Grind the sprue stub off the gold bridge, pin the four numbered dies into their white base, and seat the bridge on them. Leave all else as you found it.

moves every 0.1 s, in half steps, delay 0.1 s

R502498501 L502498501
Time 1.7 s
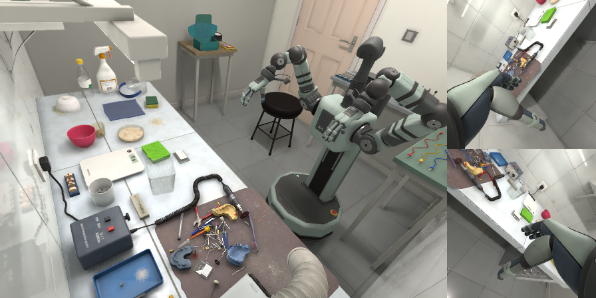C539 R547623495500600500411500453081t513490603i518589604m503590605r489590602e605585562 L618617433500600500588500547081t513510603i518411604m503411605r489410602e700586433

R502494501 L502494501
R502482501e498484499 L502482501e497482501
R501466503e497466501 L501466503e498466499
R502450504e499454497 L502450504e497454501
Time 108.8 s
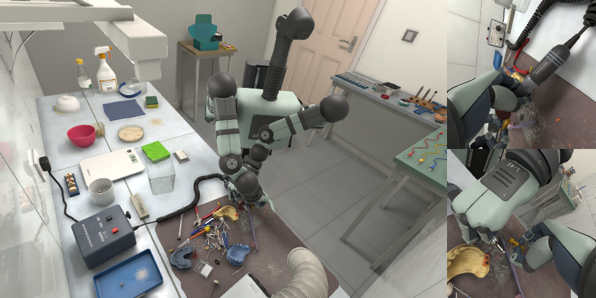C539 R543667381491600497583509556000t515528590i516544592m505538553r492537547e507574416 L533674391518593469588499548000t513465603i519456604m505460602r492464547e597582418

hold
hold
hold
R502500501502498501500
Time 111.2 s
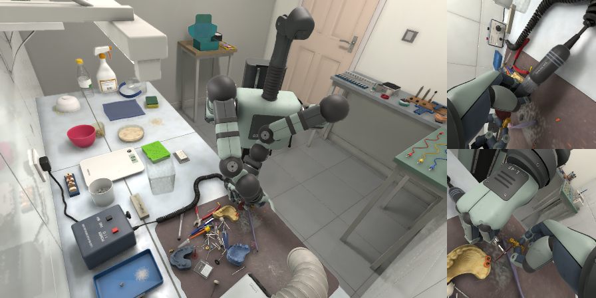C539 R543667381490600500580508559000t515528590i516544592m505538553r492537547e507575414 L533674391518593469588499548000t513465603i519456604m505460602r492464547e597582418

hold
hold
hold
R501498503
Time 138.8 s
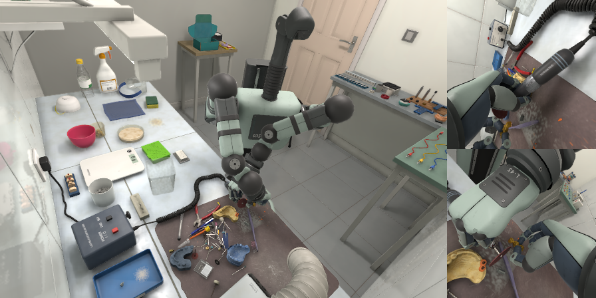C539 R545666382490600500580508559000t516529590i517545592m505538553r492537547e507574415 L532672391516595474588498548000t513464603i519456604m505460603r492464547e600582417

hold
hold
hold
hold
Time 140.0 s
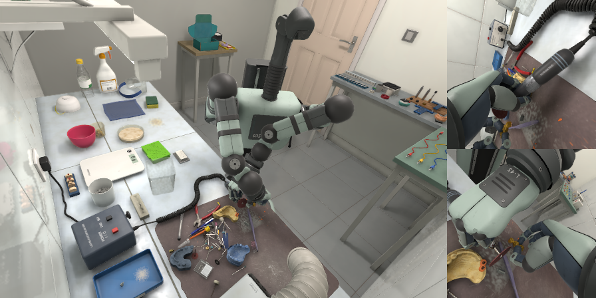C539 R545666382490600500580508559000t516529590i517545592m505538553r492537547e507574415 L532672391516595474588498548000t513464603i519456604m505460603r492464547e600582417

hold
hold
hold
Lt499492497
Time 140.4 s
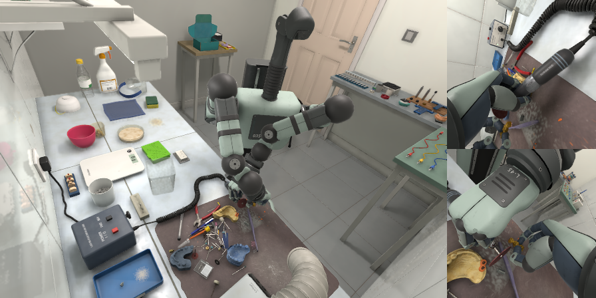C539 R545666382490600500580508559000t516529590i517545592m505538553r492537547e507574415 L532672391516595474588498548000t513464603i519456604m505460603r492464547e600582417

hold
hold
hold
hold
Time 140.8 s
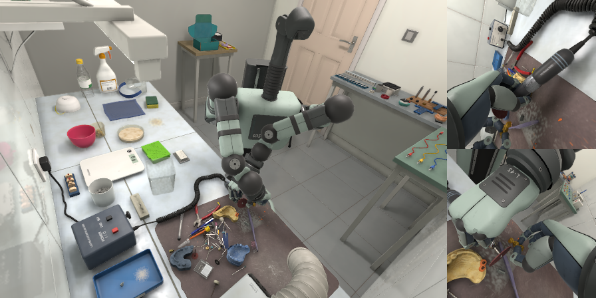C539 R545666382490600500580508559000t516529590i517545592m505538553r492537547e507574415 L532672391516595474588498548000t513464603i519456604m505460603r492464547e600582417

hold
hold
hold
hold
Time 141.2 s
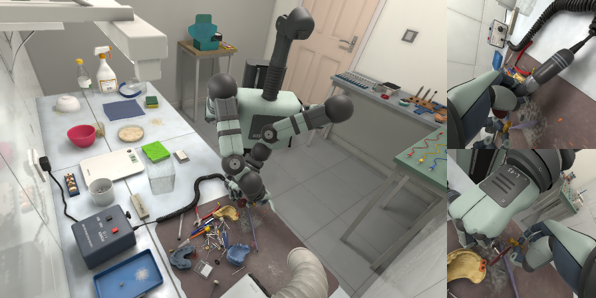C539 R545666382490600500580508559000t516529590i517545592m505538553r492537547e507574415 L532672391516595474588498548000t513464603i519456604m505460603r492464547e600582417

hold
hold
hold
hold
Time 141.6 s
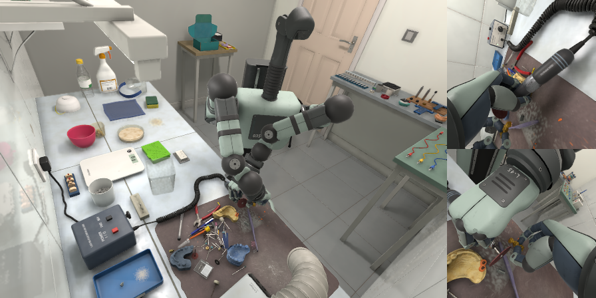C539 R545666382490600500580508559000t516529590i517545592m505538553r492537547e507574415 L532672391516595474588498548000t513464603i519456604m505460603r492464547e600582417

hold
R499498502498502499500
R499496502498504499500
R496496502498504499500
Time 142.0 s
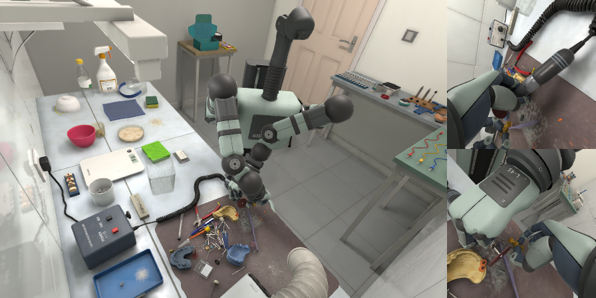C539 R545666382490600500580508559000t516529590i517545592m505538553r492537547e507574415 L532672391516595474588498548000t513464603i519456604m505460603r492464547e600582417

R497496501498504499500
R497496501498504499500
R497494501498504499500
R497494501498504499500
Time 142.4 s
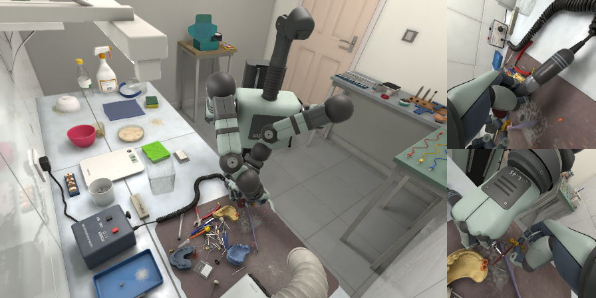C539 R544665382491600500582507557000t516529590i517545592m505538553r492537547e506573416 L532672391516595474588498548000t513464603i519456604m505460603r492464547e600582417

R497496501498504499500e484502499
R497498501499504497500e484504499
R497496501
hold
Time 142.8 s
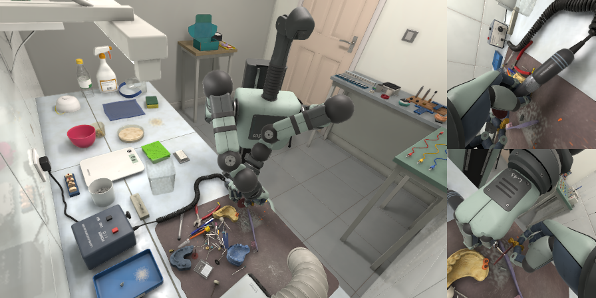C539 R543665382493600499584507554000t516529590i517545592m505538553r492537547e503573417 L532672391516595474588498548000t513464603i519456604m505460603r492464547e600582417

hold
hold
hold
R501498503
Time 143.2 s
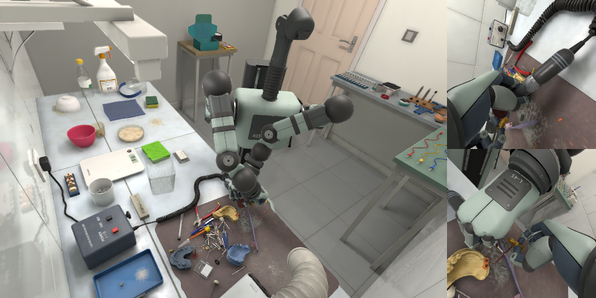C539 R543664382493600499584506554000t516529590i517545592m505538553r492537547e503573417 L532672391516595474588498548000t513464603i519456604m505460603r492464547e600582417

R498496503
hold
hold
hold
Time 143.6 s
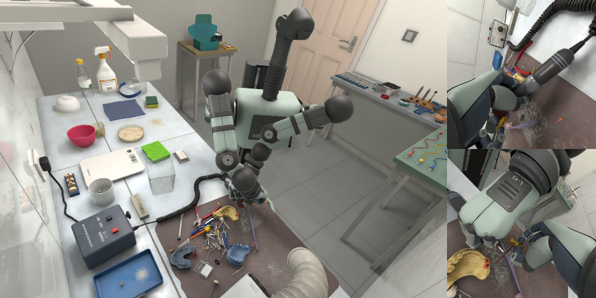C539 R542664382493600499584506554000t516529590i517545592m505538553r492537547e503573417 L532672391516595474588498548000t513464603i519456604m505460603r492464547e600582417

hold
hold
R502498501
R500498500
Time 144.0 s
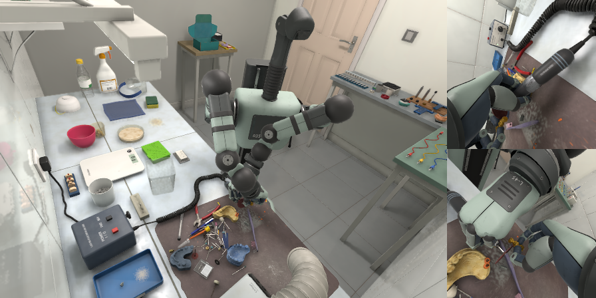C539 R542664382493600499584506554000t516529590i517544592m505538553r492537547e503573417 L532672391516595474588498548000t513464603i519456604m505460603r492464547e600582417

hold
hold
hold
hold
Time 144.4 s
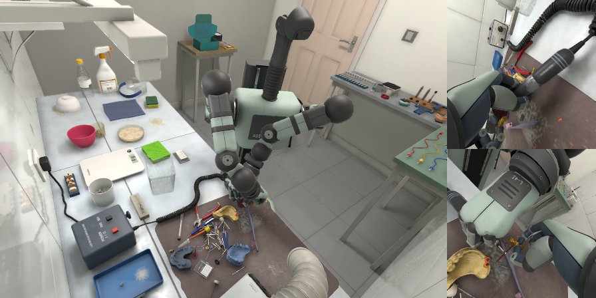C539 R542664381493600499584506554000t516529590i517545592m505538553r492537547e503573417 L532672391516595474588498548000t513464603i519456604m505460603r492464547e600582417

hold
R501500503
hold
hold
